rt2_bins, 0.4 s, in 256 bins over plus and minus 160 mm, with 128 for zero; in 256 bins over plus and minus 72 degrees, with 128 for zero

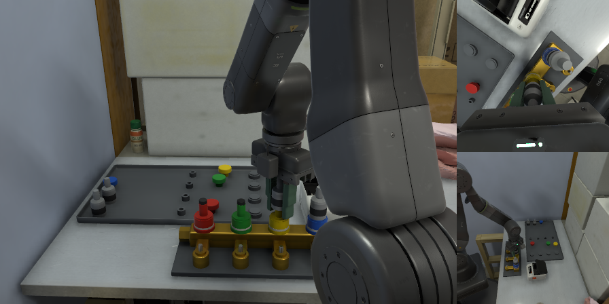R 396 -49 842, 0 -1 -100, -95 -33 0, 29. Base. Camera -186 249 1228, 87 -30 -39, -33 -94 -1

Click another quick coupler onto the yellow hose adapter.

0 128 128 133 128 128 128 254 128 128 128
